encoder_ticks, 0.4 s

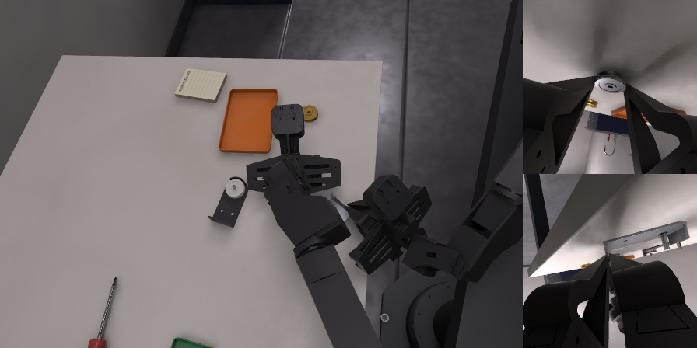R joints 74 55 65 -59 81 120, 367 -20 26, 78 -34 -53, 41 91 1, 2. L joints 49 58 49 19 41 -32, 480 -72 17, 20 -55 -81, 94 34 0, 35. Camera 320 205 640, 31 -35 -88, -91 -36 -18
2890,2675,2785,1380,2964,3413,2,2600,2709,2601,2266,2513,1679,35

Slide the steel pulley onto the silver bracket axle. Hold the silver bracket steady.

2890,2676,2784,1380,2964,3413,0,2570,2673,2625,2359,2592,1484,25
